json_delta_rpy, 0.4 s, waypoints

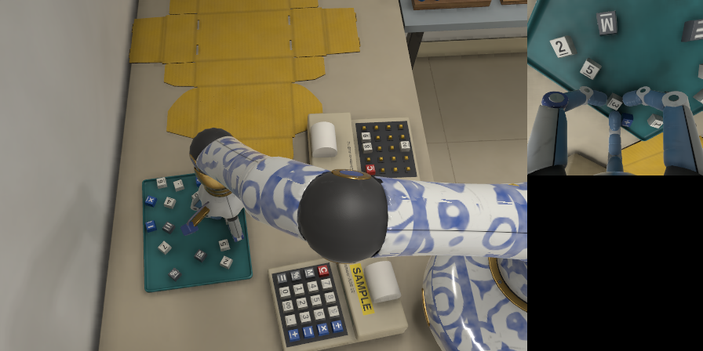R 543 -182 10, 0 0 -100, 33 -94 0, 26, tips 0 -21 133, 18 10 133, -18 10 133. Base. Camera 453 251 974, 2 -48 -88, -100 4 -4

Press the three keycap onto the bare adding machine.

{"arm": {"grip": 0.08, "thumb": {"thumb_x": 0.0, "thumb_y": 6.3, "thumb_z": 0.1}, "index": {"index_x": -5.5, "index_y": -2.8, "index_z": 0.1}, "middle": {"middle_x": 6.0, "middle_y": -2.8, "middle_z": 0.1}}}
